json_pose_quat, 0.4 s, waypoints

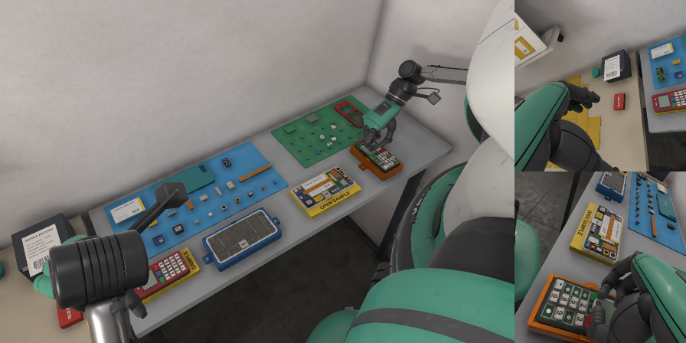R 264 -466 48, -17 11 -98, 53 85 0, 3, tips 18 34 106, 19 58 108, 6 45 63, -10 43 56, -22 42 51. L 415 274 340, 0 0 -100, -100 0 0, 96, tips 15 12 123, 21 -106 124, 4 -106 125, -12 -107 122, -28 -104 102. Base. Camera 116 328 812, 39 -53 -75, -83 -56 -3
{"right": {"position": [0.264, -0.466, 0.048], "rotation": [0.099, -0.276, -0.956, -0.030], "gripper": 0.003, "thumb": [0.018, 0.034, 0.106], "index": [0.019, 0.058, 0.108], "middle": [0.006, 0.045, 0.063], "ring": [-0.010, 0.043, 0.056], "little": [-0.022, 0.042, 0.051]}, "left": {"position": [0.415, 0.274, 0.340], "rotation": [0.000, 0.707, -0.707, 0.000], "gripper": 0.096, "thumb": [0.015, 0.012, 0.123], "index": [0.021, -0.106, 0.124], "middle": [0.004, -0.106, 0.125], "ring": [-0.012, -0.107, 0.122], "little": [-0.028, -0.104, 0.102]}, "base": [0.000, 0.000, 0.000]}

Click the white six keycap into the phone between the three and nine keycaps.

{"right": {"position": [0.233, -0.470, 0.038], "rotation": [0.106, -0.192, -0.975, -0.022], "gripper": 0.000, "thumb": [0.018, 0.038, 0.104], "index": [0.020, 0.054, 0.106], "little": [-0.021, 0.040, 0.053]}}
